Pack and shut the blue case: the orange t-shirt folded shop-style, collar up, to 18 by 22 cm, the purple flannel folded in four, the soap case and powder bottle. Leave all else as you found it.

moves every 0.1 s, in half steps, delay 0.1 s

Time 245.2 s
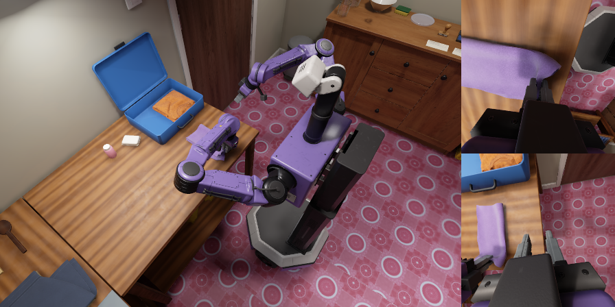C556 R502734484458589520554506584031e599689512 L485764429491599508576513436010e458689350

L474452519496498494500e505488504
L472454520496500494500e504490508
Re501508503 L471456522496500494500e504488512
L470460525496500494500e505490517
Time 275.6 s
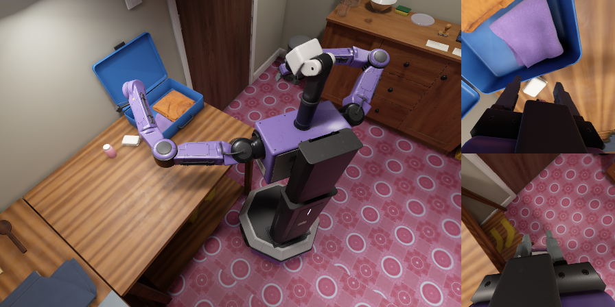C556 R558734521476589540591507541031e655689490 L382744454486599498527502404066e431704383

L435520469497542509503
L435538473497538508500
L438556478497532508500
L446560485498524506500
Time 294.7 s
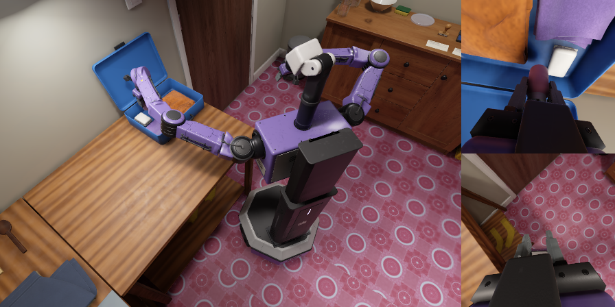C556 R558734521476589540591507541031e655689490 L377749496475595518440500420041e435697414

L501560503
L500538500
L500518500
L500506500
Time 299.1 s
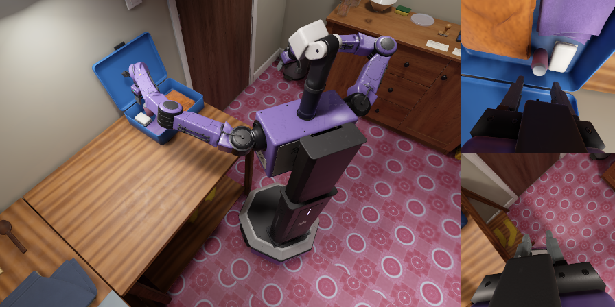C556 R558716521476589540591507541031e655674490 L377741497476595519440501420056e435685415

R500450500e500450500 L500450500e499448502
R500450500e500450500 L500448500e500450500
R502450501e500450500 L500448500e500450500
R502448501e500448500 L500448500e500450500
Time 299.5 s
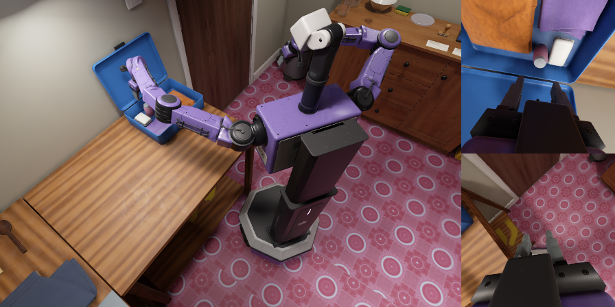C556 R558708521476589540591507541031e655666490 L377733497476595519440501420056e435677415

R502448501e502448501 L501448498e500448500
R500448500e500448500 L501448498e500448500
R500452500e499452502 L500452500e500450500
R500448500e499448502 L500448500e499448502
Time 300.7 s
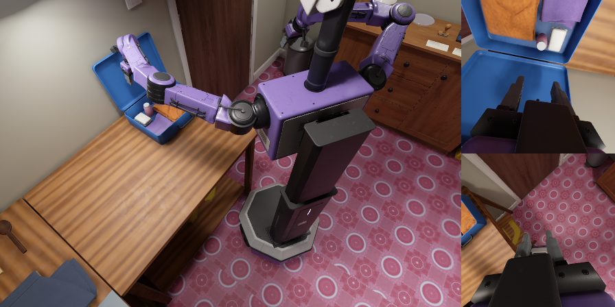C556 R558683521476589540591507541031e655640490 L377708497476595519440501420056e435652415

R500454500e499448502 L501454498e500448500
R500466500e501458503 L500464500e500458500
R500478500 Le500472500
L500490500
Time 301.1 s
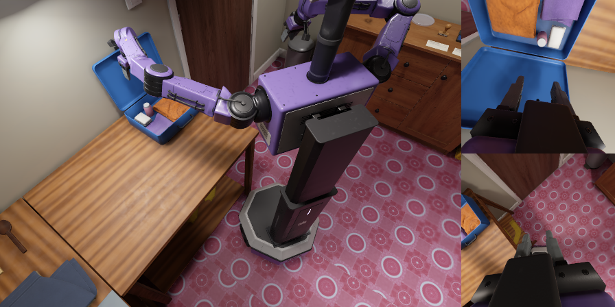C556 R558676521476589540591507541031e655632490 L377701497476595519440501420056e435643415

hold
R500498500
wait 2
L499494502504494499500
L501488504509488499497
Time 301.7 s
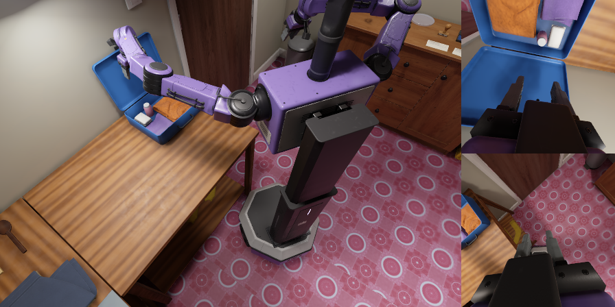C556 R558675521476589540591507541031e655631490 L377700497476595519440501420056e435642415

L499482510518478498500
L497476514525470496500
L497472516531464496500
L496472518533462497500
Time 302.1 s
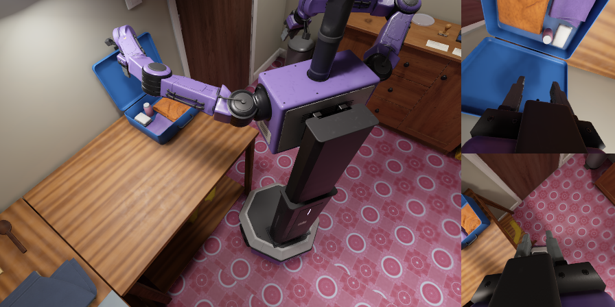C556 R558675521476589540591507541031e655631490 L376698498474593525450509414053e434641413

L495472520534460495500
L497472520534460495496
L497470520532460494500
L497470520531462496500
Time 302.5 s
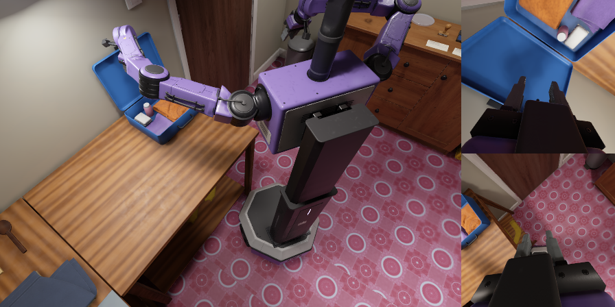C556 R558675521476589540591507541031e655631490 L376693501470589535470526408049e433639409

L495470521533462497500
L493472521533462497500
L495472521534460495500e496500486
L495472521534460495497
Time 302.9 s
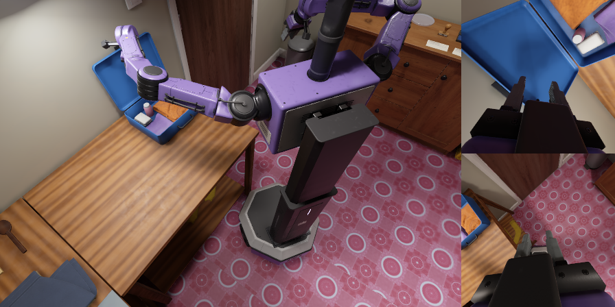C556 R558675521476589540591507541031e655631490 L375689504464583543490543410049e433638406

L494472523534460495497
L494472523533462497500
L492472523533462497500
L494474523531462496500
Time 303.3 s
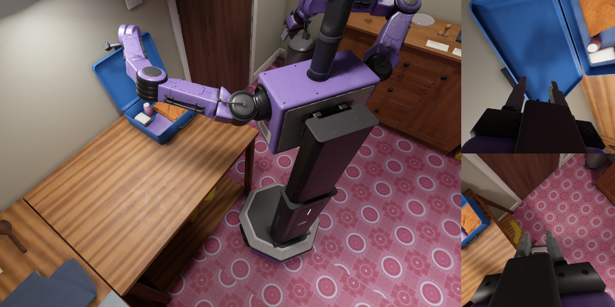C556 R558675521476589540591507541031e655631490 L374685508456576549510558419046e433638405

L494474523531460496500
L493472525534460495500
L493474525534460495500
L491474525534462495500
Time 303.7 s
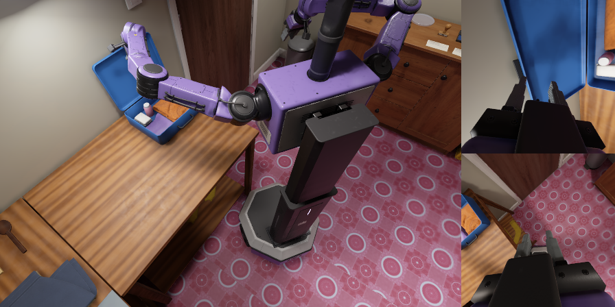C556 R558675521476589540591507541031e655631490 L373681512448568551528570434046e433636406

L491474525533462497500
L491474525531462496500
L495478521529466497500e507496524
L496484518522474497500
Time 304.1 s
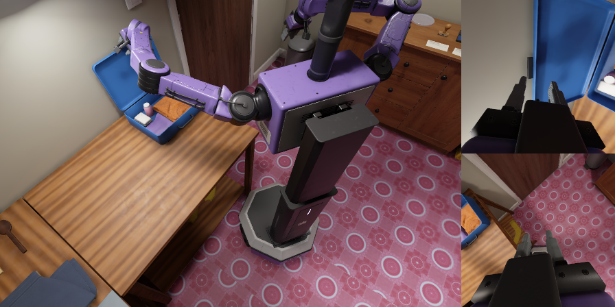C556 R558675521476589540591507541031e655631490 L372677515439561550541579455046e435634409

L499490510515482499500
L498494506
hold
hold
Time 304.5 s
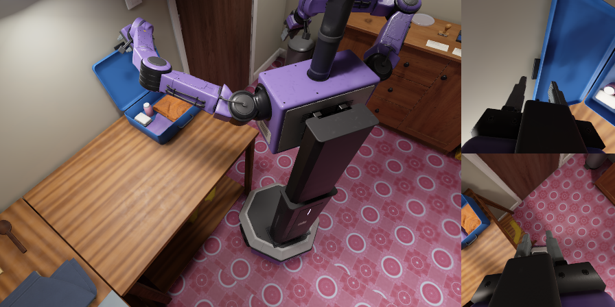C556 R558675521476589540591507541031e655630490 L371675517434557549546582466046e435634412

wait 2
L495502502
L489508507
L483514513
L477520517
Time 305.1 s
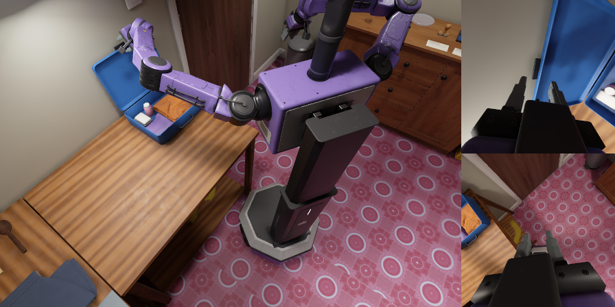C556 R558675521476589540591507541031e655630490 L370675518434557549546582466046e436634413

L472522520
L469522521
L471522522
L472522520498502499500
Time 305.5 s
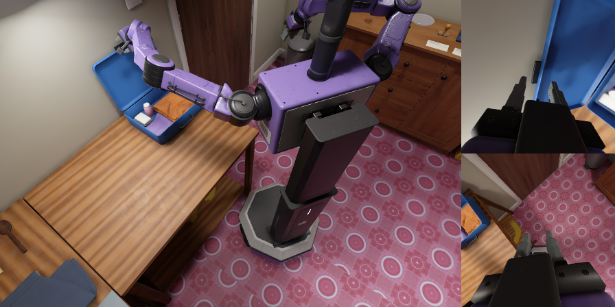C556 R558675521476589540591507541031e655630490 L366679521434557549546582466046e437636418

L475520517
L480516514
L487510508
hold
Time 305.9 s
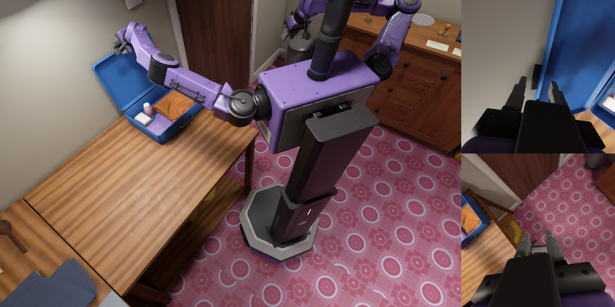C556 R558675521476589540591507541031e655630490 L362682523435558549546581465046e439639424

hold
hold
hold
L499502502502500501497
L499504504
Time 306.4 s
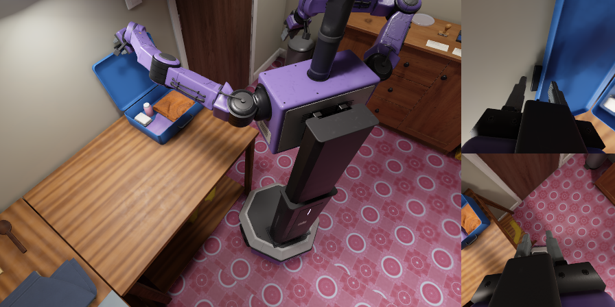C556 R558675521476589540591507541031e655630490 L361683524435558549546581465046e439640425

L497510508
L495512509502498501500
L495516509
L493516508502498501497
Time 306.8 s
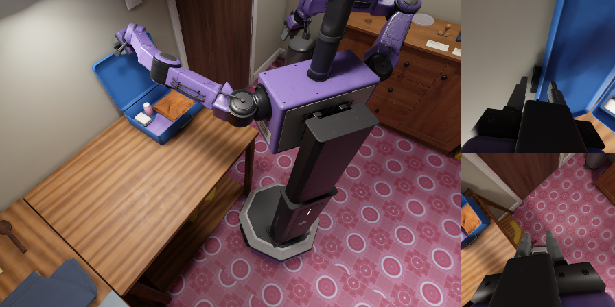C556 R558675521476589540591507541031e655630490 L361684525435557549546582465043e440641426

L492514506
L494512504
L497506503
hold
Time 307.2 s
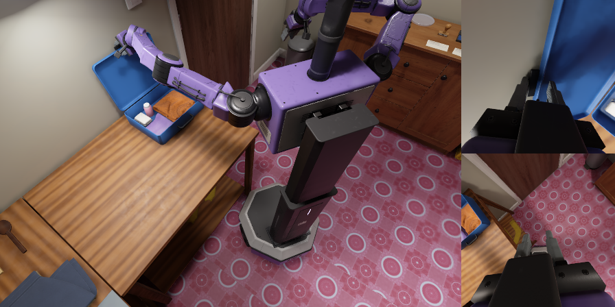C556 R558675521476589540591507541031e655630490 L360686526434557549546582467040e441643429

L503500497496500499500
L508498494495500496500
L514496490493500491500
L520494486491500488497
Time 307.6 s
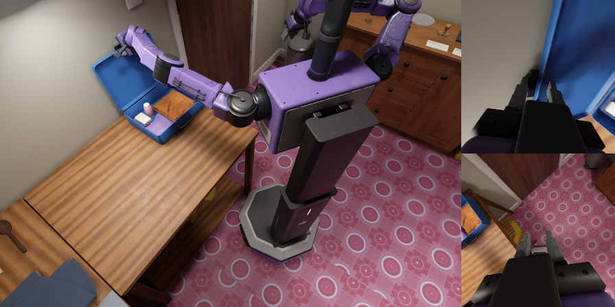C556 R558675521476589540591507541031e655630490 L360686526434558549546582466040e441643429

L522494485490500486500
L523496483490500486500
R500500500 L523496483489500483500
L523494483489500483500
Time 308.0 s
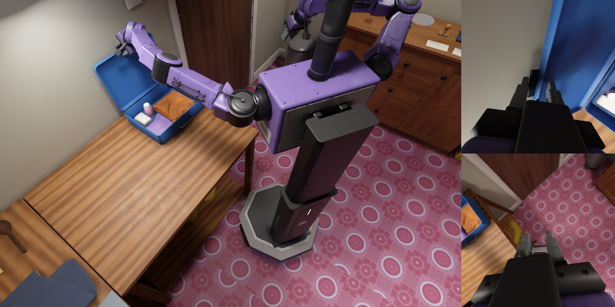C556 R558675520476589540591507541031e655630490 L363685524438564546551577462038e440641427

L526494481489500483500
L526494481489500483497
L526496481489502483500
L526496481487502483500
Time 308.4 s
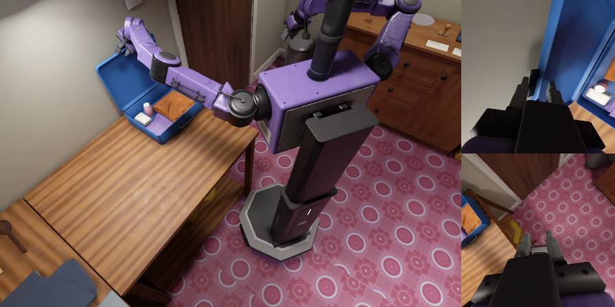C556 R558675521476589540591507541031e655630490 L367684521444572542558570458036e440639426

L526498481487500483500
L526498481487500483500
L526496481487500483500
L526496481487500483500
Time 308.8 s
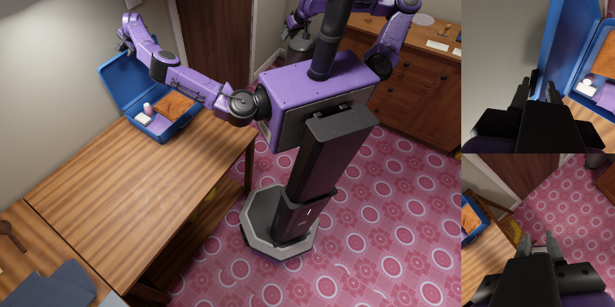C556 R558675521476589540591507541031e655630490 L371684518451579537563561453035e440638425

L522496485489500483500
L519496488492500487500
L513496492494500492500
hold
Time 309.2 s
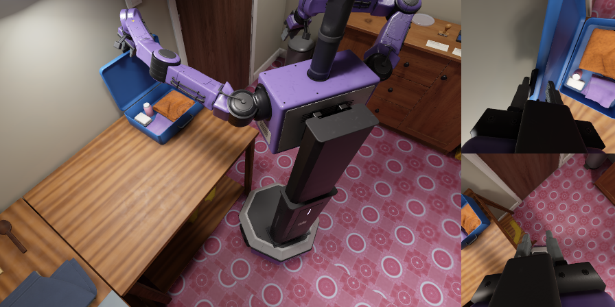C556 R558675521476589540591507541031e655630490 L374683515458585532568552449035e441637426

hold
hold
hold
L506500494496500494497
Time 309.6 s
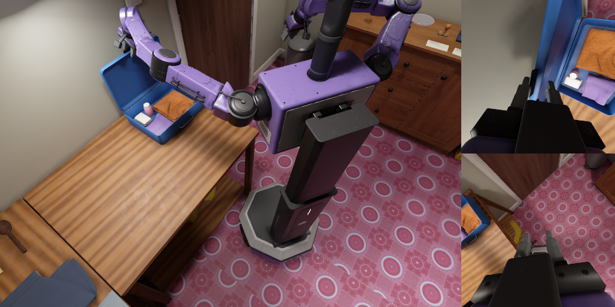C556 R558675521476589540591507541031e655630490 L375683515460586530569551449034e441637426

L513498488493500491500
L520498484489500488500
L524496481488500485497
L524496481488500485500
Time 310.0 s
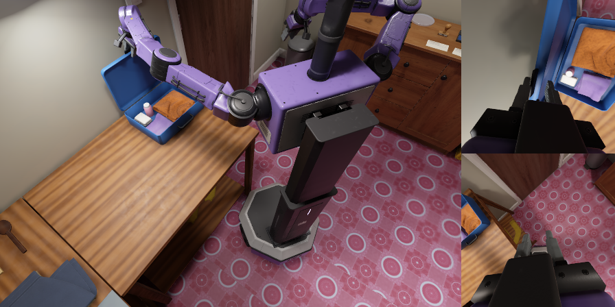C556 R558675521476589540591507541031e655630490 L377683513463589527571546447029e441637426

L524496481488500485497
L523496483491500488500
L522498485494500492497e493500485
L522500485
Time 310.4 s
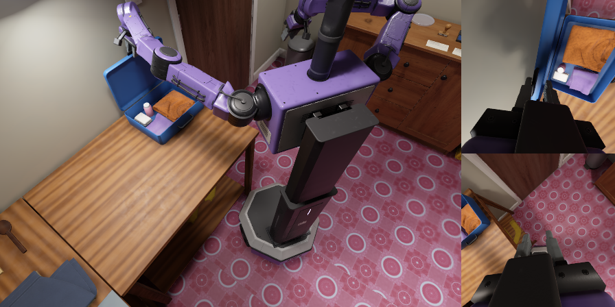C556 R558675521476589540591507541031e655630490 L381682510470593522574537444023e442636427

L524502481500500500497
L529506476503500503500
L538508471504500506497
L543512468506500508500
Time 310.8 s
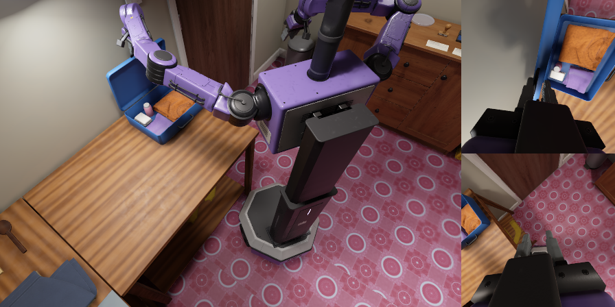C556 R558675521476589540591507541031e655630490 L385683507470593522574537445017e439635421

L545514467506500508497
L545516467507500509500
L545518467509500510500
L545520469509500512500
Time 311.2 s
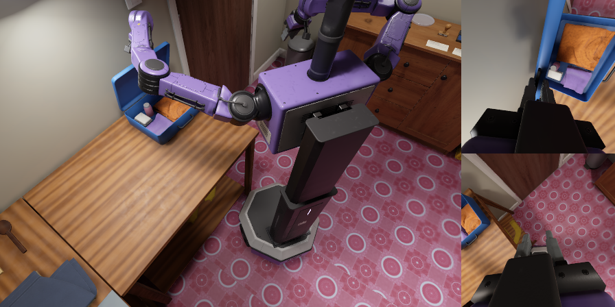C556 R558675521476589540591507541031e655630490 L391685502465590525572543446014e435634409

L545522469509500512500
L543524468508502513500
L542524470510502514500
L540526470510500514500
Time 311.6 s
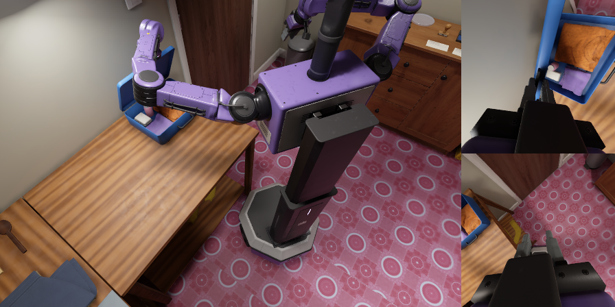C556 R558675521476589540591507541031e655630490 L398688497459586530569551448014e432636399

L540528471510500514500
L540528471510500514500
L539530473512500515500
L539532473512500515500
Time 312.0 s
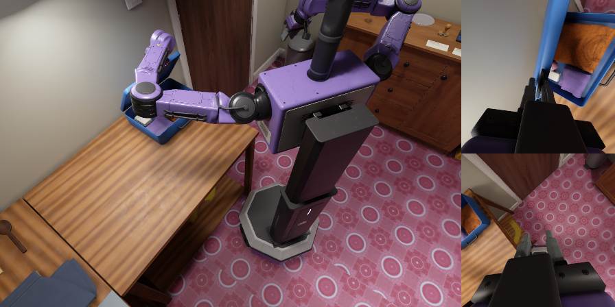C556 R558675521476589540591507541031e655630490 L404692492452581535565559451014e431640390

L536532475512500515500
L536534475512500515500
L534534476512500515500
L534538476510500514500
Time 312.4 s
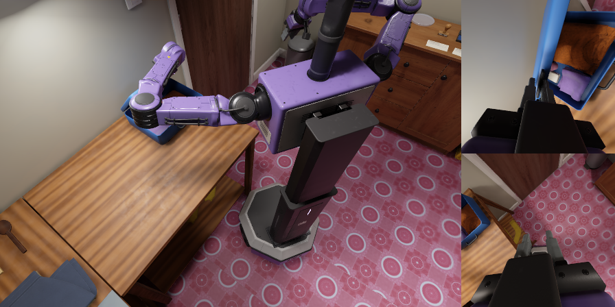C556 R558675521476589540591507541031e655630490 L410697488446574540559567456014e430645384

L531538477510500514500
L528534480509500512500
L522526485507500509500
L514516490506500506500
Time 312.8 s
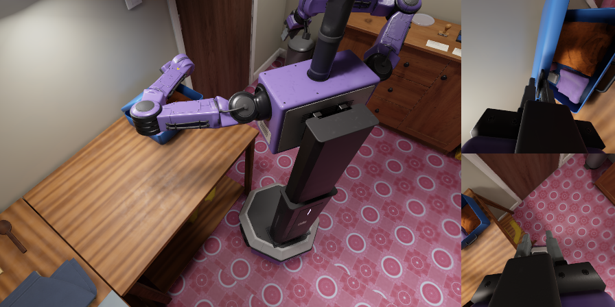C556 R558675521476589540591507541031e655630490 L415703485441568544554573459014e431650380

hold
hold
hold
hold
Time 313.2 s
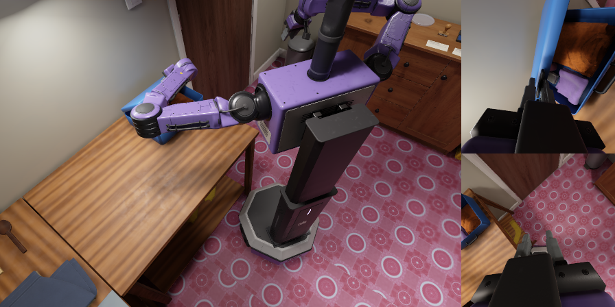C556 R558675521476589540591507541031e655630490 L416705484440566545553575461014e431651379

L505506498501502503500
L508514494
L516526491504502506500
L520534486506500508500
L522540485507500511500
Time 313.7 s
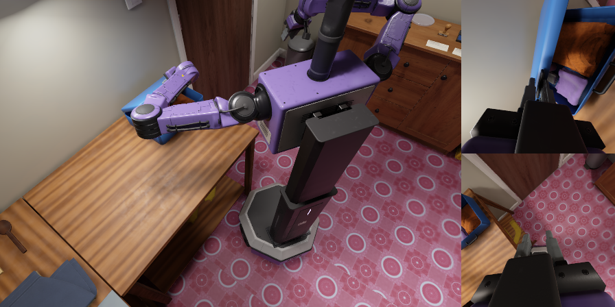C556 R558675521476589540591507541031e655630490 L417707483439564546551577461014e431652379

L523544483509500512500
L522544485509500512500
L522546485509500512500
L522546485507500511500
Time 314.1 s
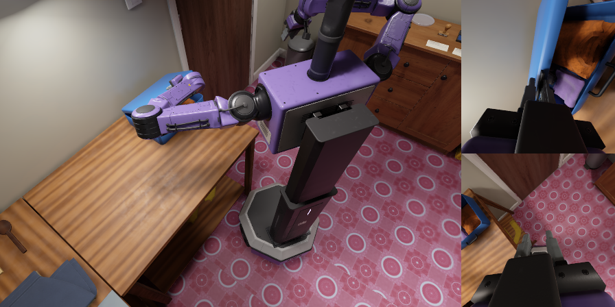C556 R558675521476589540591507541031e655630490 L421714480435558549546581465014e431653379

L522546485507502511500
L520546486507502509500e494506523
L517548487507502509500e494506530
L517548487507500509500e496504537
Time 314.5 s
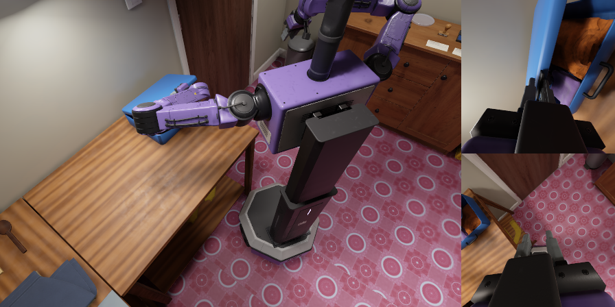C556 R558675521476589540591507541031e655630490 L424721478432552551541585468014e430653382

L517550489507500509500e495504545
L517550489507500509500
L514550490507500509500
L514550490506500508500
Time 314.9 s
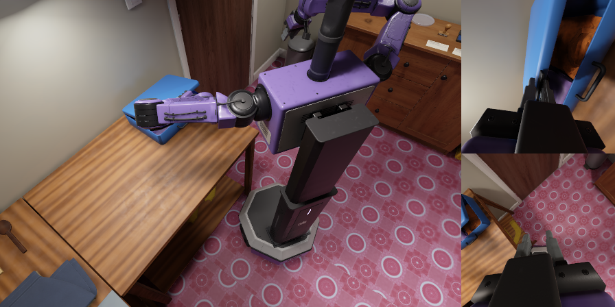C556 R558675521476589540591507541031e655631490 L426729476429547553537588472014e430653388

L512552491506500508500
L512552491506500508500
L509552493506500508500
L506544494506500508500
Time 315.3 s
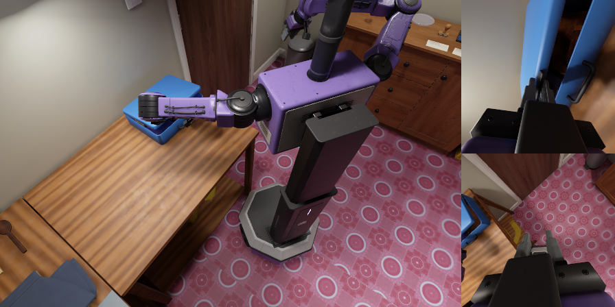C556 R558675521476589540591507541031e655631490 L428737475427541555533591475014e430655397

L505536498
L503526499502500505500
L503520499
L500514500501500503500
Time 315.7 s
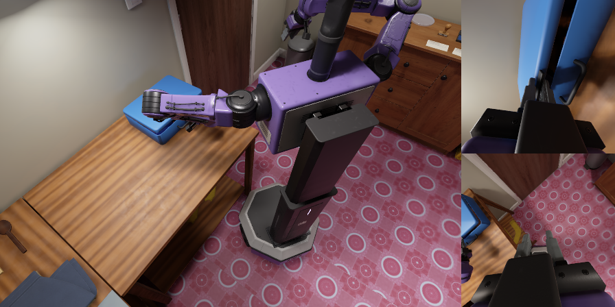C556 R558675521476589540591507541031e655631490 L429742474426538556530593477014e431659404

L500514500502500501500
L500512500
L500512500502500501500
L500512500501500503500
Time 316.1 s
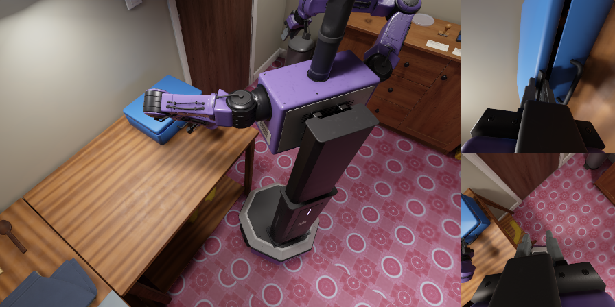C556 R558675520476589540591507541031e655631490 L429745474426537556529593478014e431660406

L500512500
L500514500501500503500
L500514500
L500514500e505502521
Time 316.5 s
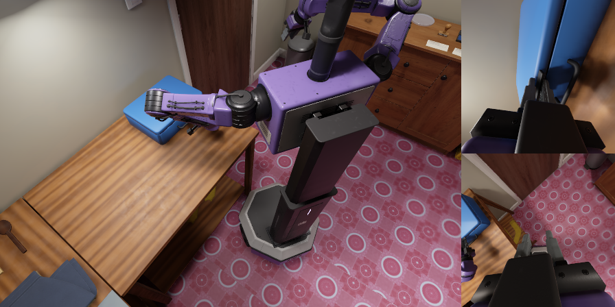C556 R558675521476589540591507541031e655631490 L429747474425535556528594479014e432661407

L500512500501500503500e506498525
hold
hold
hold
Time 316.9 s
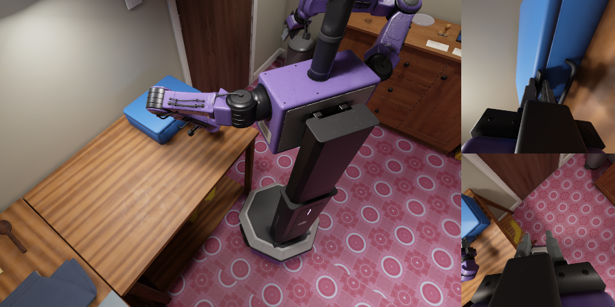C556 R558675520476588540591507541031e655630490 L429748474425534557527594479014e433662410

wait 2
L498506499
L498508499e502496511
L498510499e504494518
L498510499499500497497e505492521
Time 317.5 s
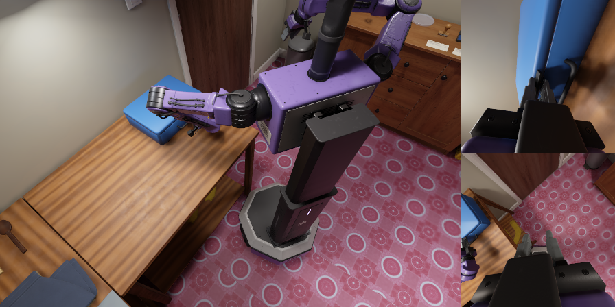C556 R559675520476588540591507541031e655630490 L430748474425533557526594480015e433662411

Le505490521
L498512499
Le507494522
L497502501500500500500e500500500
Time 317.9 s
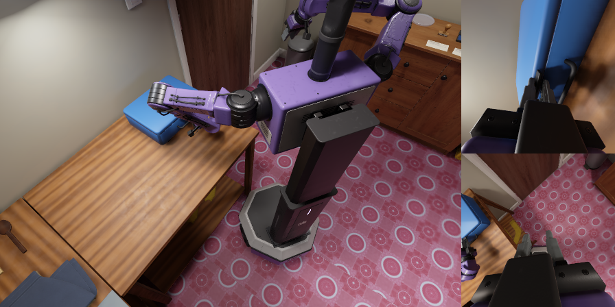C556 R559675520476588540591507541031e655631490 L430748474425533557526595480015e434661414

L497502501499500497500
L498504499497500497500
hold
hold
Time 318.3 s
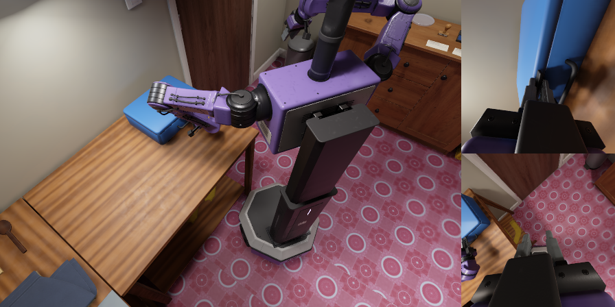C556 R559675520476588540591507541031e655630490 L429748474425532557526595481013e434661414

hold
R499500502500500500511 L501504498497500497513
R497500501500500500525 L503502497497500497517e502492507
L509496493
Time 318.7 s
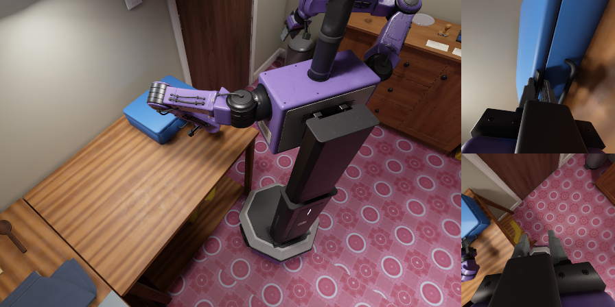C556 R559675521476588540591507541054e655630490 L430748473425534557527594480029e434660414

R498500499500500500513 L515490488498500499506
L523488483495500496500
R503500499500500500525 L527486478493498491511
L530480475487498483500
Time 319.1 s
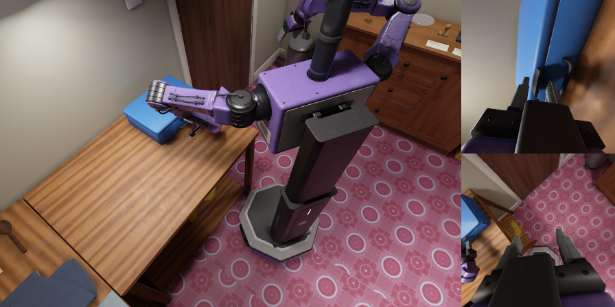C556 R558675521476589540591507541084e655631490 L432747472425536556528593478046e433659414

L534476470483498475508
R500500500 L533472467480498472500
L527470465479500469507
L520470462476500471500
